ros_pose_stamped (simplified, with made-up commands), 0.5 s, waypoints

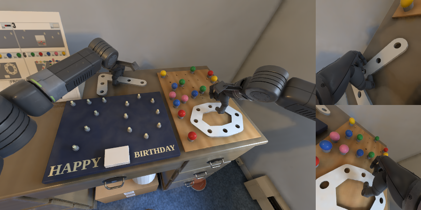R 502 -363 25, 0 0 -100, 99 -17 0, 31, tips 15 15 107, 16 79 107, 6 44 74, -10 40 66, -22 39 59. L 755 3 -3, 7 16 -98, -91 40 0, 22, tips 16 -21 107, 17 -73 107, 6 -44 69, -10 -40 61, -21 -40 55. Base. Head -15 33. Camera 225 -26 410, 62 -22 -75, -25 -97 7
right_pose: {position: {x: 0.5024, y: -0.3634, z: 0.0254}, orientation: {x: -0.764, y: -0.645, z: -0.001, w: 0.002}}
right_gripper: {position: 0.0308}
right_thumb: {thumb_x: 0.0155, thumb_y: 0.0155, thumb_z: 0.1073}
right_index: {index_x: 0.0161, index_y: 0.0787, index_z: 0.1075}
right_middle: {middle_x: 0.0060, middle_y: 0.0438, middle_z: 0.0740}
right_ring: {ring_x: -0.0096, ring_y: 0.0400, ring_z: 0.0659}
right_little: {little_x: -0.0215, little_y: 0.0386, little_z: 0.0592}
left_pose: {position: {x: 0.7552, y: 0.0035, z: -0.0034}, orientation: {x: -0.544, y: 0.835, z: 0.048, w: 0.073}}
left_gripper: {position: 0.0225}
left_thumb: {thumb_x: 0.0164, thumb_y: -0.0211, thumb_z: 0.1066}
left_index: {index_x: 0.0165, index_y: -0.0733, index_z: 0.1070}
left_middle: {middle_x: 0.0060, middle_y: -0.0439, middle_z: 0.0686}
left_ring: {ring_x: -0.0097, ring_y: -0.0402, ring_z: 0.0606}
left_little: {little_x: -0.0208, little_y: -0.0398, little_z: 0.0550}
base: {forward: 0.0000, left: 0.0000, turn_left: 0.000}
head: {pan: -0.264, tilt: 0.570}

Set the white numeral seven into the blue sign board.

right_pose: {position: {x: 0.5025, y: -0.3636, z: 0.0252}, orientation: {x: -0.767, y: -0.642, z: 0.002, w: -0.002}}
right_thumb: {thumb_x: 0.0155, thumb_y: 0.0161, thumb_z: 0.1069}
right_index: {index_x: 0.0158, index_y: 0.0784, index_z: 0.1073}
right_middle: {middle_x: 0.0060, middle_y: 0.0438, middle_z: 0.0742}
right_ring: {ring_x: -0.0097, ring_y: 0.0408, ring_z: 0.0660}
right_little: {little_x: -0.0210, little_y: 0.0385, little_z: 0.0595}
left_pose: {position: {x: 0.7536, y: 0.0038, z: 0.0265}, orientation: {x: -0.544, y: 0.834, z: 0.047, w: 0.074}}
left_gripper: {position: 0.0083}
left_thumb: {thumb_x: 0.0174, thumb_y: -0.0300, thumb_z: 0.1037}
left_index: {index_x: 0.0182, index_y: -0.0640, index_z: 0.1041}
left_middle: {middle_x: 0.0060, middle_y: -0.0439, middle_z: 0.0646}
left_ring: {ring_x: -0.0097, ring_y: -0.0412, ring_z: 0.0567}
left_little: {little_x: -0.0214, little_y: -0.0413, little_z: 0.0513}
base: {forward: -0.0001, left: -0.0002, turn_left: 0.000}
head: {pan: -0.263, tilt: 0.568}
